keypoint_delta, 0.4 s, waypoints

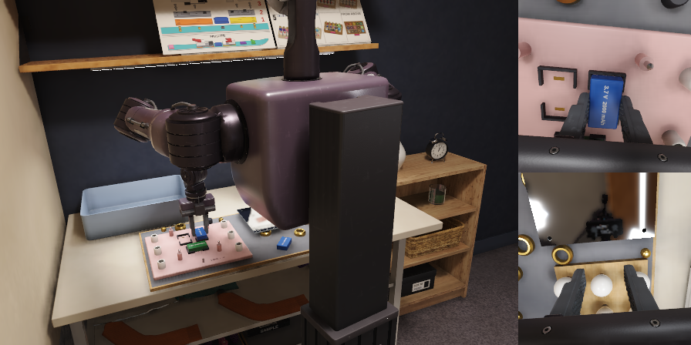R 70 537 1370, 0 100 0, -36 0 93, 43. L -225 633 1203, 0 100 1, 93 0 36, 33. Base. Camera 1459, -1 34 94, 100 4 0

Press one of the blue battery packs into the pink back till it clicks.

R500501501499501501499501501 L499519499472501488532501511 B500500500
